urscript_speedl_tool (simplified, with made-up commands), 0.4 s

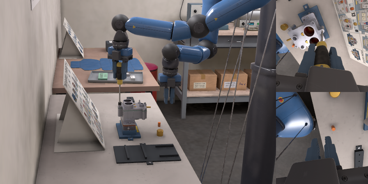R 150 614 1856, 0 100 1, -99 0 -13, 14. L -67 486 1797, -1 100 0, -91 0 42, 29. Base. Camera 746, 1 30 96, 100 -2 0

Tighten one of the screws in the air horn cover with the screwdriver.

right: speedl(in_tool([0.000, 0.000, 0.000, 0.00, 0.00, 0.00]), a=5)
right: rq_move(216)
left: speedl(in_tool([-0.001, -0.001, 0.000, 0.00, -0.01, 2.15]), a=5)
left: rq_move(255)
set_base([0.000, 0.000, 0.000])
